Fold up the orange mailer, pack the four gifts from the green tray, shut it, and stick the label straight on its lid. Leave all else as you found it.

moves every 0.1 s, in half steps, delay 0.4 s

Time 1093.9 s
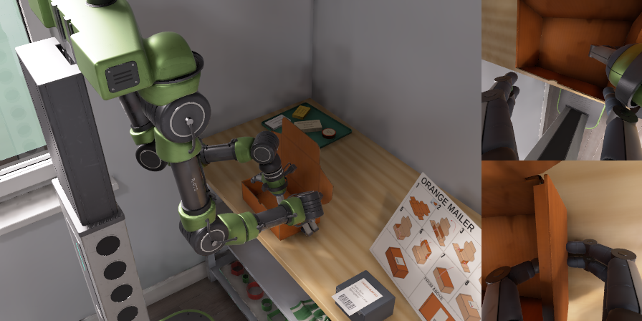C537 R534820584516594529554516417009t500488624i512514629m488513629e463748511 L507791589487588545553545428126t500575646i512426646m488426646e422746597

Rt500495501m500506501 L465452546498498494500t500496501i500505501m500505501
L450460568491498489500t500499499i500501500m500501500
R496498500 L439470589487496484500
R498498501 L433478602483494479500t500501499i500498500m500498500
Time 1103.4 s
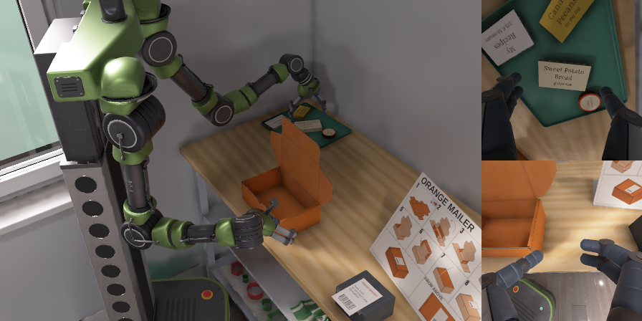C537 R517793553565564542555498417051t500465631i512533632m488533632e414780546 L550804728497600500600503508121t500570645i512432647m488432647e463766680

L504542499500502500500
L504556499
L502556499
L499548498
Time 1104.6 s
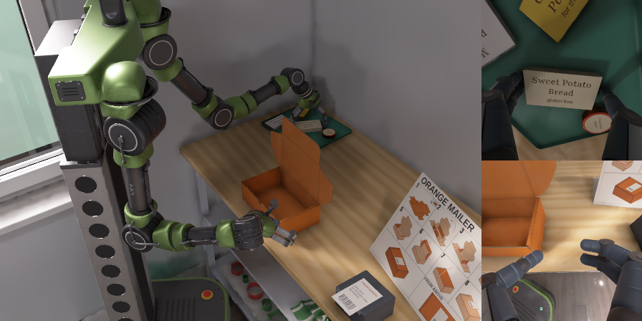C537 R517793553565564541555498417051t500465631i512533632m488533632e414780546 L551818728497600500600503508121t500570645i512432647m488432647e462767680

Lt500488500i500511500m500511500
Lt500497501i500501500m500501500
Lt500493502i500503501m500503501
Lt500487502i500507501m500508501
Lt500484501i500511501m500511501
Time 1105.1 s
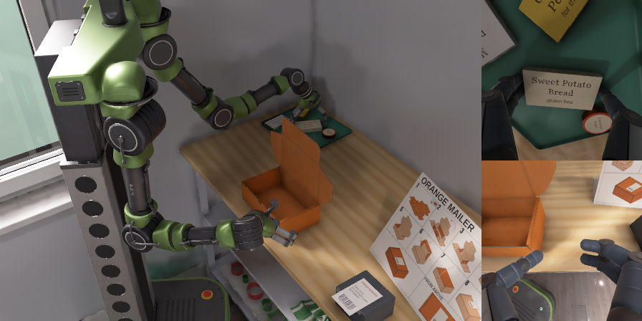C537 R517793553565564541555498417051t500465631i512533632m488533632e414780546 L551818728498600500600502508105t500562645i512440647m488440647e462767680

hold
Lt500485501i500511501m500511501
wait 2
L497464499
L497428497
L493400494500502500500
L481402484500506500500
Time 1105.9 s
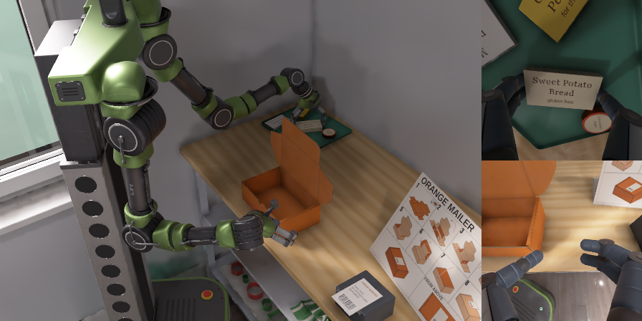C537 R517793553565564541555498417051t500465631i512533632m488533632e414780546 L551818728498600500600502508100t500559645i512442647m488442647e462767680

L453420463500514500500
L427440441500522500500
L399462420501530502500
L382476405501534502500
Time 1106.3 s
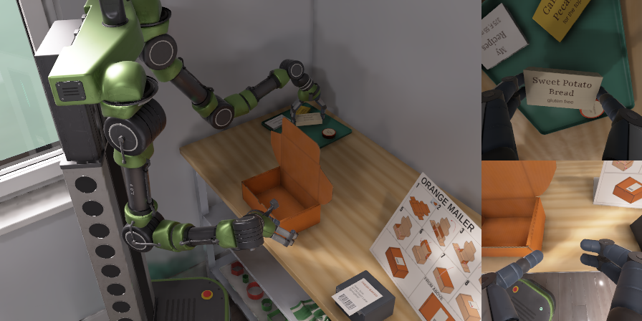C537 R517793553565564541555498417051t500465631i512533632m488533632e414780546 L550805727498600500600502506100t500559645i512442647m488442647e463767680

L373486398499538503500
L369488395498540501500
L368490396498540501500
L367490394499540503500
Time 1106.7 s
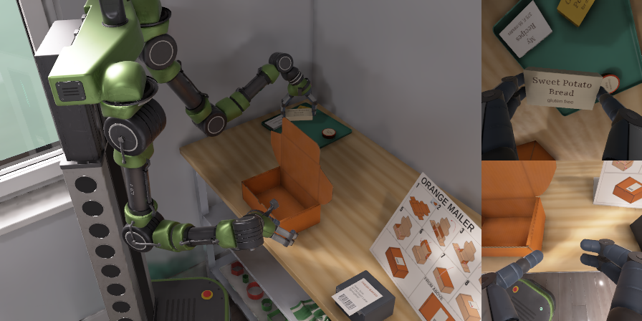C537 R517793553565564541555498417051t500465631i512533632m488533632e414780546 L535797716498600501600502491100t500559645i512442647m488442647e452773673

L371490392499540503500
L374490391499544503500
L384492383499550503500
L396492376499556503500
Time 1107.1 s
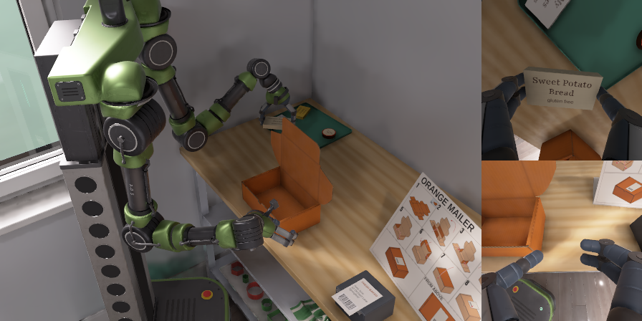C537 R517793553565564541555498417051t500465631i512533632m488533632e414780546 L513795699499600502595502469100t500559645i512442647m488442647e434780661

L413494363498564501500
L431496355496570501500
L457498349496564501500
L485498351498554501500
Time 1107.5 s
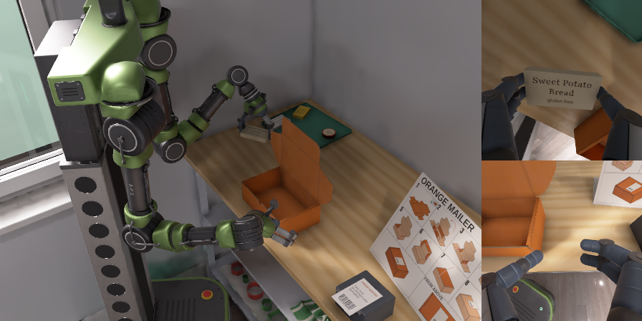C537 R517793553565564541555498417051t500465631i512533632m488533632e414780546 L494794679498600503583503444100t500559645i512442647m488442647e416781650

L520500352498536501500
L549500353498522501500
L570500353
L581500353
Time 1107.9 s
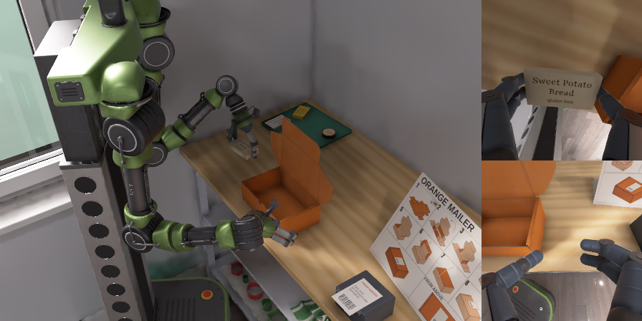C537 R517793553565564542555498417051t500465631i512533632m488533632e414780546 L486793655499600503557503418100t500559645i512442647m488442647e404780648

L586500354
L583502357
L574514373
L560532396
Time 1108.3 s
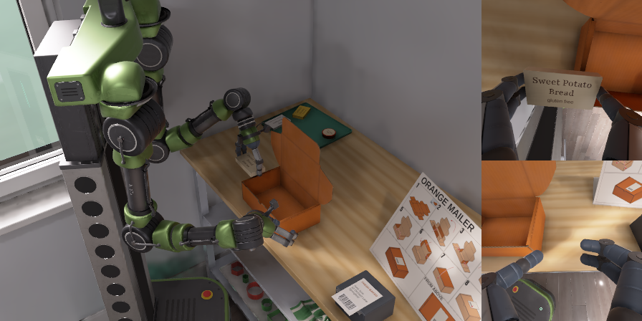C537 R517793553565564541555498417051t500465631i512533632m488533632e414781546 L495793631498600504549504413100t500559645i512442647m488442647e414781653

L540560432
L522584463
L509602486
L505606496
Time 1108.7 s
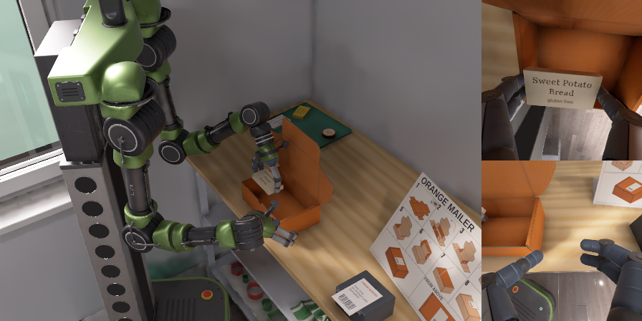C537 R517793553565564541555498417051t500465631i512533632m488533632e414780546 L509795609498600504549504413100t500559645i512442647m488442647e430781649

L500588500
L501560502
L498532501
hold
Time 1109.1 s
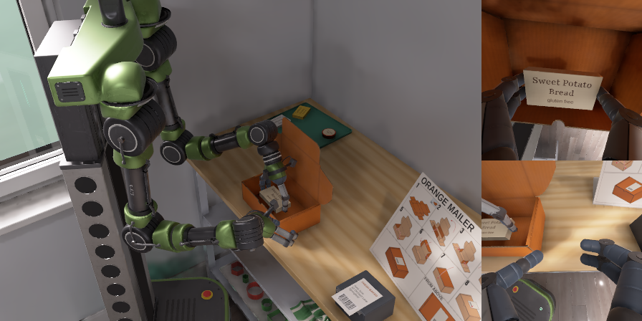C537 R517793553565564542555498417051t500465631i512533632m488533632e414780546 L512811605498600503549504413100t500559645i512442647m488442647e428781649

hold
hold
Lt500490501i500508501m500508501
L496502500t500497500i500503500m500503500
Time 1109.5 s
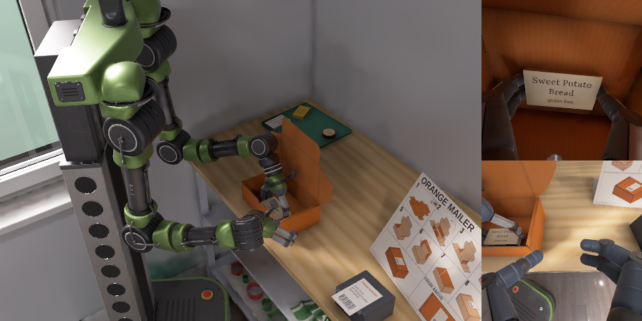C537 R517793553565564542555498417051t500465631i512533632m488533632e414780546 L512818605499600502549502413100t500558645i512442647m488442647e426781650

L496500500t500501500i500499500m500499500
L496490500t500502500i500498500m500498500
L497454499t500503500i500497500m500497500
L497412499500500500500t500504500i500496500m500496500
L496386501t500513500i500488500m500488500
L490384513t500513500
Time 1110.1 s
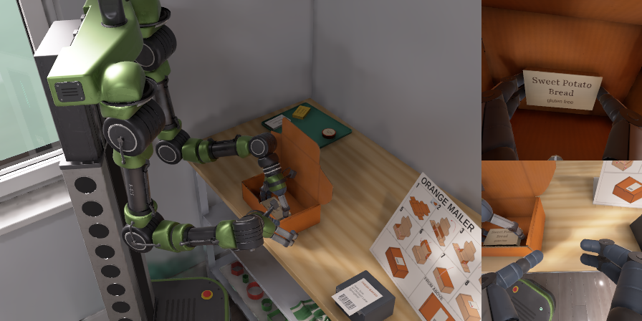C537 R517793553565564542555498417051t500465631i512533632m488533632e414781546 L512818605499600502549502413103t500560645i512440647m488440647e425781650

L473406539i500491500m500491500
L455432570i500497500
L433462602502498499500
L421482625
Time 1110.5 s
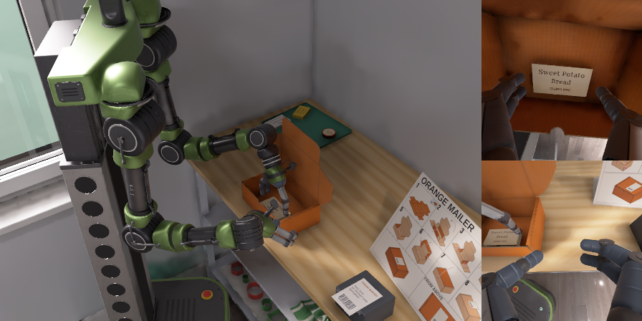C537 R517793553565564542555498417051t500465631i512533632m488533632e414780546 L511804605499600502549502413120t500569645i512432647m488432647e429781649

L413494638
L412498641501498497500
L417500641
L425502640501496497500
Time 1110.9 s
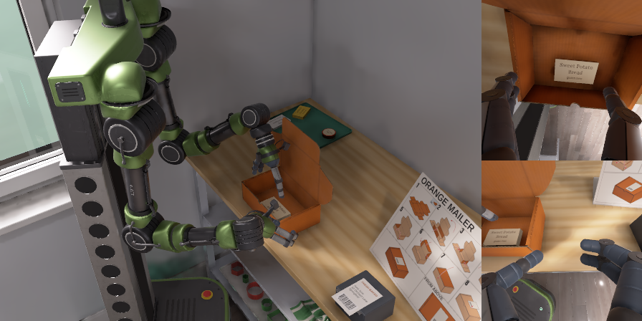C537 R517793553565564542555498417051t500465631i512533632m488533632e414780546 L504793617500600502550502413126t500575645i512426647m488426647e421781652

L448504644502494495500
L475506646502490495500
L510506649503488492500
L537508651503484490500
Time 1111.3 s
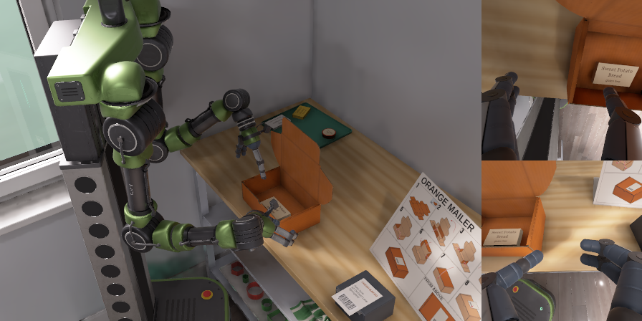C537 R517793553565564542555498417051t500465631i512533632m488533632e414781546 L490793641502600502551501414126t500575645i512426647m488426647e404780651

L557510652503484490500
L566512648503486492500
L574514641505490496500
L580516634504492500500
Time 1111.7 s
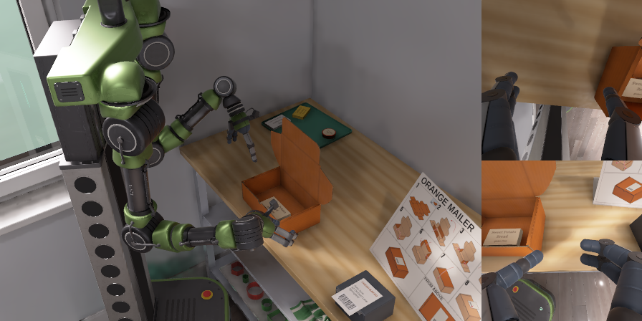C537 R517793553565563542555498417051t500465631i512533632m488533632e414781546 L487793665506600502556498417126t500575645i512426647m488426647e408780645

L585516630503494503500
L588516628502496506500
L590516628501500508500
L589516626499500509500
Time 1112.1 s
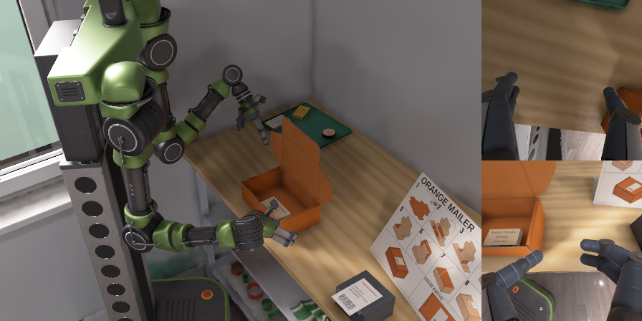C537 R517793553565564542555498417051t500465631i512533632m488533632e414781546 L498796689509600503562497421126t500575645i512426647m488426647e425781656

L580520619499502507500
L568526606500502506500
L547536585500504506500
L526544560500504506500
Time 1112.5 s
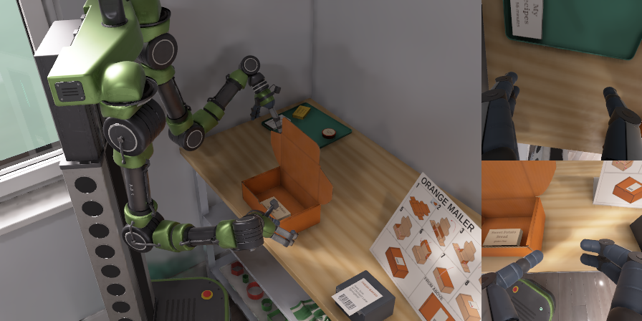C537 R517793553565564542555498417051t500465631i512533632m488533632e414780546 L513799711505600503563500422126t500575645i512426647m488426647e442777672

L512534534500504504500
L504518516
hold
hold
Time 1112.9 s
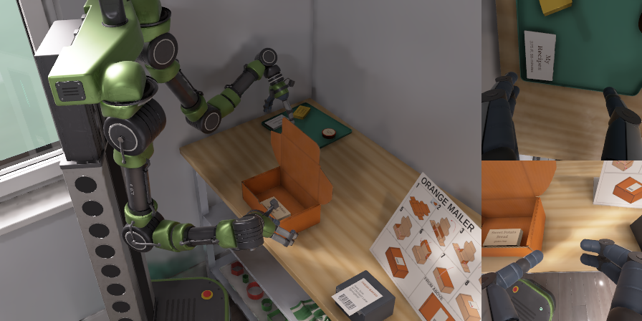C537 R517793553565564541555498417051t500465631i512533632m488533632e414780546 L523804728500600502562502421126t500575645i512426647m488426647e453770684

hold
L502524499
L504548499
L504552499499502498500
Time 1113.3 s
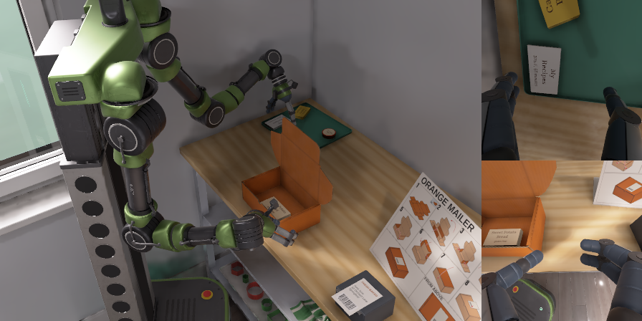C537 R517793553565564541555498417051t500465631i512533632m488533632e414780546 L524808731498600502560502420126t500575645i512426647m488426647e454769685

L501540497
L503520492497500499500
L506508487499500498500
L509500484
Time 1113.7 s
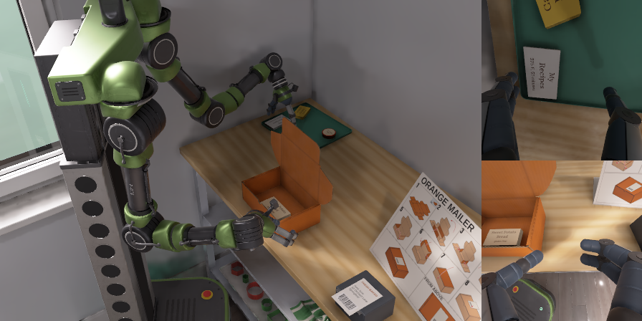C537 R517793553565564541555498417051t500465631i512533632m488533632e414780546 L525814731499600502560502420126t500575645i512426647m488426647e454769685

L509500484
L503500492
L498502501
L493506505
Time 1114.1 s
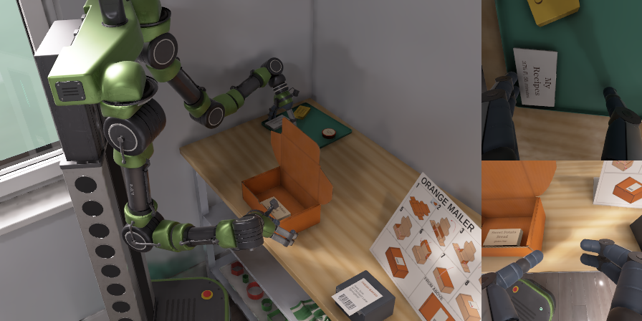C537 R517793553565564541555498417051t500465631i512533632m488533632e414780546 L526816730499600501560501420126t500575645i512426647m488426647e454769684

L495510504i500501500
hold
hold
L497500499
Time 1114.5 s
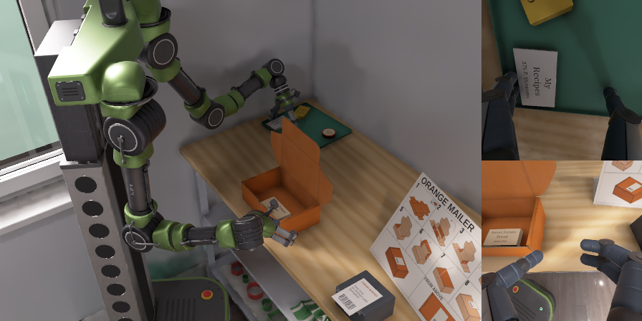C537 R517793553565564541555498417051t500465631i512533632m488533632e414780546 L527817730499600501560501420126t500575645i512426647m488426647e454769684

Lt500500501
hold
hold
Lt500491500i500508500m500509500
Lt500487500i500512500m500512500
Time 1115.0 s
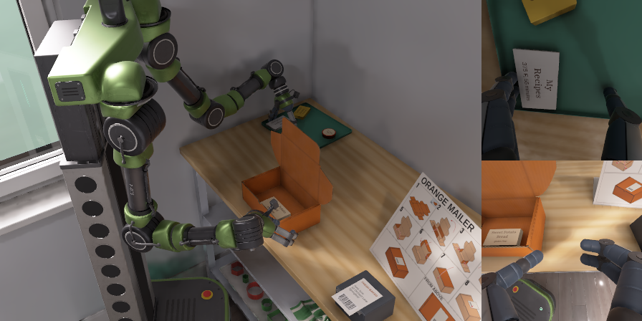C537 R517793553565564541555498417051t500465631i512533632m488533632e414780546 L526818730500600501560501420126t500576645i512426647m488426647e454769684

Li500512500
Lt500488500i500511500m500511500
Lt500488500i500512500m500512500
Lt500488500i500512500m500512500
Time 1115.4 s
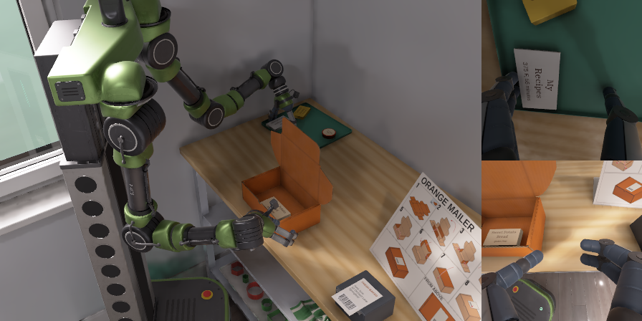C537 R517793553565564541555498417051t500465631i512533632m488533632e414780546 L526818730500600501560501420121t500571646i512433647m488432647e454769684

Lt500488500i500512500m500512500
Lt500487500i500512500m500512500
Lt500487500i500512500m500512500
Lt500487500i500512500m500512500
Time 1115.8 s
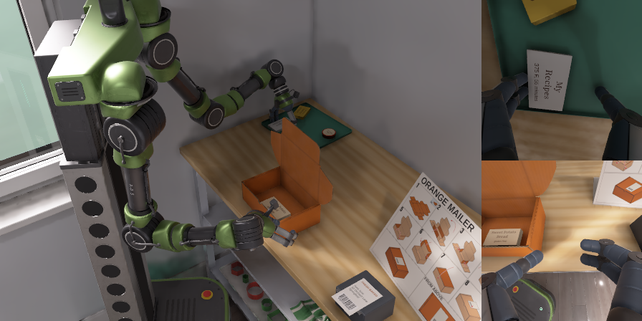C537 R517793553565564541555498417051t500465631i512533632m488533632e414780546 L526818730500600501560501420096t500558645i512445647m488444647e454769684

Lt500487500i500512500m500512500
Lt500487500i500511500m500512500
Lt500497500i500502500m500502500
Lt500492499i500506499m500506499
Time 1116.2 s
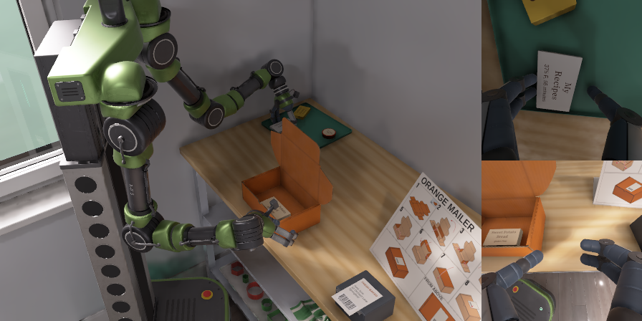C537 R517793553565564542555498417051t500465631i512533632m488533632e414780546 L526818730500600501560501420071t500546645i512458646m488456646e454769684

Lt500488498i500509499m500509499
Lt500486498i500510499m500510499
Lt500486498i500511499m500511499
hold
Li500511498
hold
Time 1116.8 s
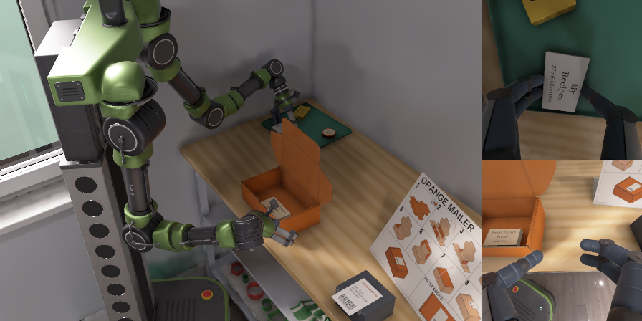C537 R517793553565564542555498417051t500465631i512533632m488533632e414780546 L526818730500600501560501420054t500536645i512466646m488465646e454769684

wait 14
L497504499501500502500
hold
hold
hold
hold
L497504499503500501500
hold
hold
hold
hold
L499466496502498499500
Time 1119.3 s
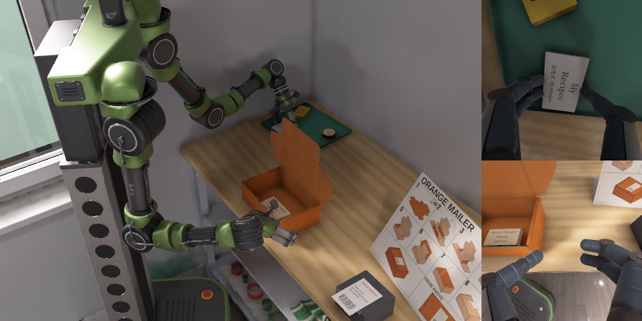C537 R517793553565564542555498417051t500465631i512533632m488533632e414780546 L526818730499600501560502420053t500536645i512466646m488465646e454769684

L499430492503496497500
L493404481
L480404467502496495500
L458424437502498495500
L436444409501498493500
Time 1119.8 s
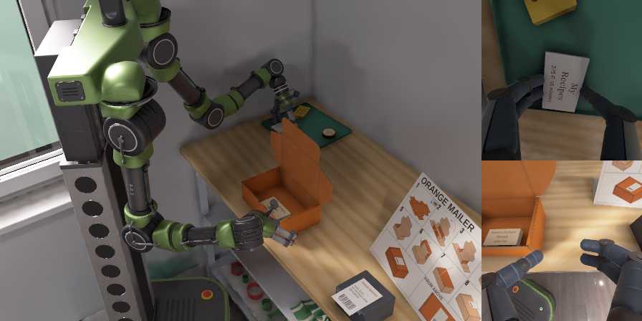C537 R517793553565564541555498417051t500465631i512533632m488533632e414781546 L526813730500600502561502421053t500536645i512466646m488465647e454770684

L415464385503498490500
L405474372502496488500
L398478364500498489500
L399480362
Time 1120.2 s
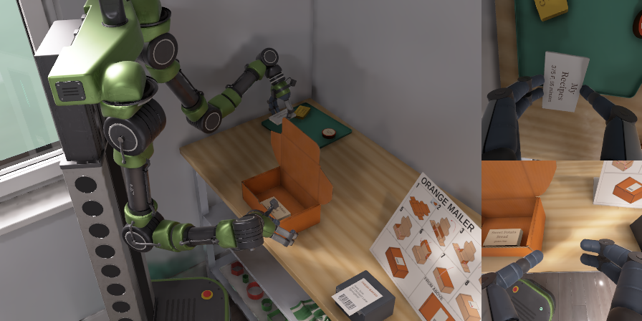C537 R517793553565564541555498417051t500465631i512533632m488533632e414780546 L521800721504600504562501422053t500536645i512466646m488465647e448773678

L401482361497504497500
L407484360496508500500
L414488356496512506500
L423490352496516510500
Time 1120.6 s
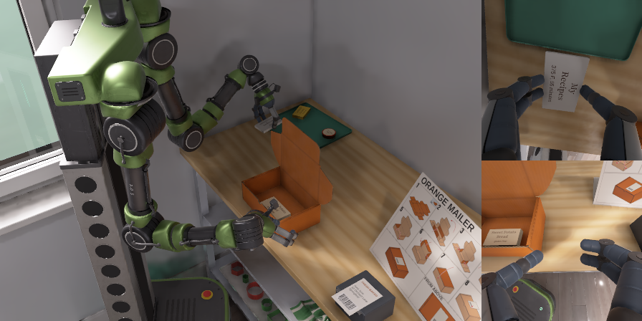C537 R517793553565564541555498417051t500465631i512533632m488533632e414780546 L505796699510599505563498422053t500536645i512466646m488465647e430780660

L437494349496518512500
L453496346498516512500
L485498349497512510500
L515500350499510507500
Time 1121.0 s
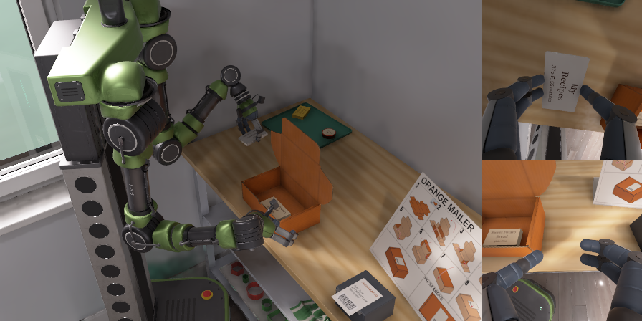C537 R517793553565564541555498417051t500465631i512533632m488533632e414780546 L491793675508600504559498419053t500536645i512466646m488465647e412781647

L549500353498508505500
L570502353498506505500
L586500354
L590500354
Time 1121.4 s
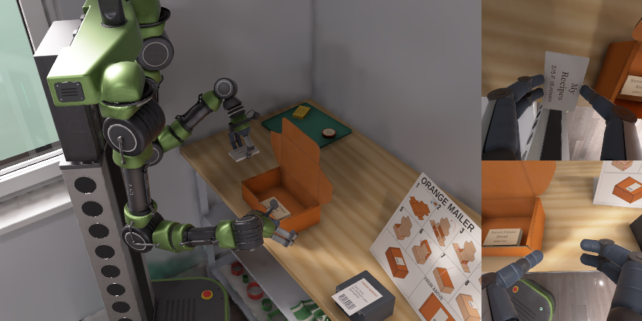C537 R517793553565564542555498417051t500465631i512533632m488533632e414780546 L486793650502600503552502415053t500536645i512466646m488465647e402779649

L587504357
L580512367498500501500
L561534396
L543560431
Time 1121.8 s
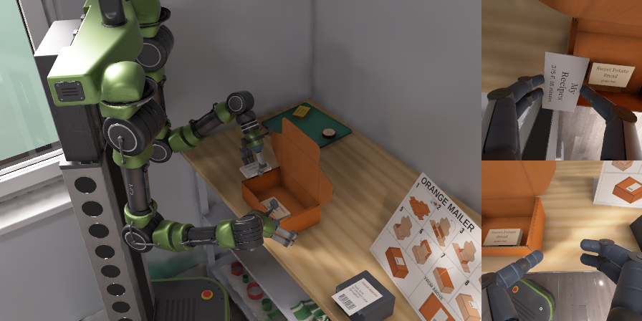C537 R517793553565564541555498417051t500465631i512533632m488533632e414781546 L499793626500600504550503413053t500536645i512466646m488465647e418781653

L524586464497502499500
L512598487
L504586499
L501562502
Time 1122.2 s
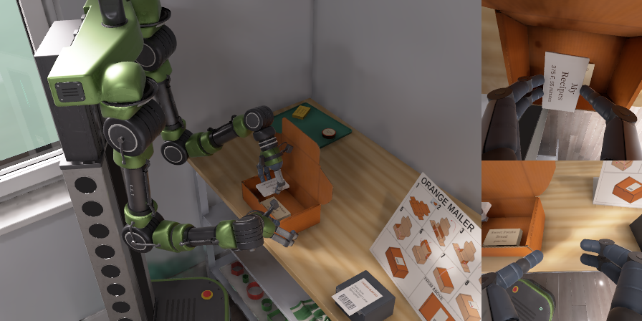C537 R517793553565564542555498417051t500465631i512533632m488533632e414780546 L511798607498600504550504413053t500536645i512466646m488465647e431780648

L500532500
L500514500500500500500
L498504501
hold
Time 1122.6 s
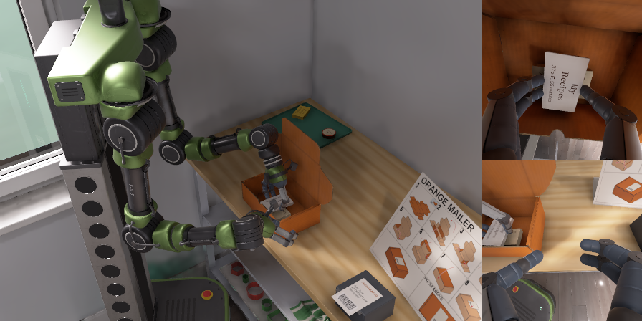C537 R517793553565564542555498417051t500465631i512533632m488533632e414780546 L512812605499600503549503413053t500536645i512466646m488465647e428781649

hold
Lt500494499i500506499m500506499
L496502500t500501500i500501500m500501500
L496500500t500502500i500499500m500498500
L497490499t500503500i500497500m500497500
L497454499t500504500i500496500m500496500
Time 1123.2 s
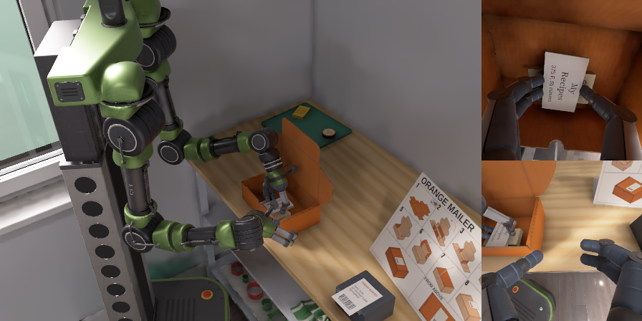C537 R517793553565564542555498417051t500465631i512533632m488533632e414780546 L512813605499600502549502413054t500536644i512466647m488464647e427781650

L496414501t500508500i500491500m500492500
L489394511t500515501i500484500m500485500
L479400528t500522501i500477500m500479500
L457430565t500522501i500477500m500478500
L436458599
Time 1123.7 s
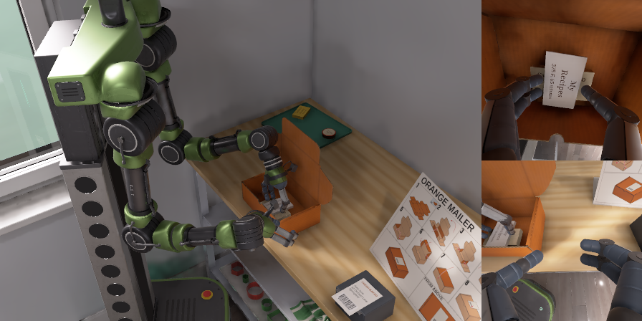C537 R517793553565564542555498417051t500465631i512533632m488533632e414781546 L512807605499600502549503413063t500541645i512462647m488460647e429781649

L421482625
L413492636500500500500
L410498640
L411500639502498499500
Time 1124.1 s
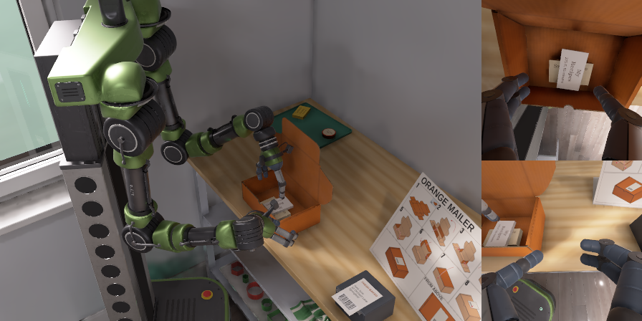C537 R517793553565564542555498417051t500465631i512533632m488533632e414780546 L507794614499600502549502413111t500565646i512437647m488437647e427781650

L423502641502494499500
L441502642502490499500
L473504647502482499500
L504506649502474499500
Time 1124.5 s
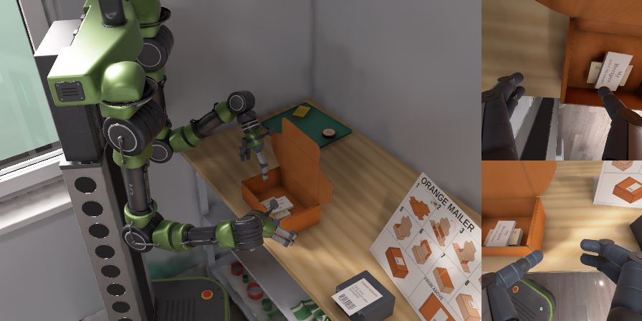C537 R517793553565564542555498417051t500465631i512533632m488533632e414780546 L492793637500600501549501413115t500567646i512434647m488434647e409780652

L535508652502468499500
L557510652503466501500
L573508643503470501500
L582508635503476503500
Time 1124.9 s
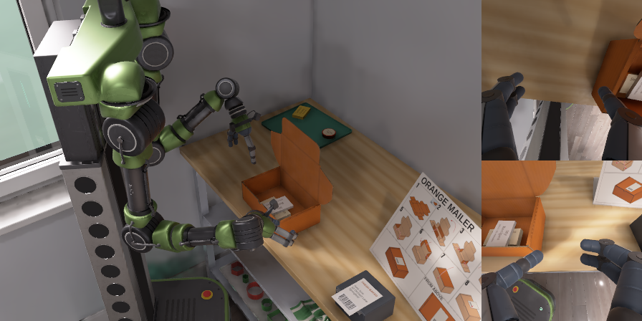C537 R517793553565563542555498417051t500465631i512533632m488533632e414781546 L486793661501600501557500418115t500567646i512434647m488434647e406780646

L591508625503480501500
L598508620501482502500
L602508619501484502500
L603506618503484501500
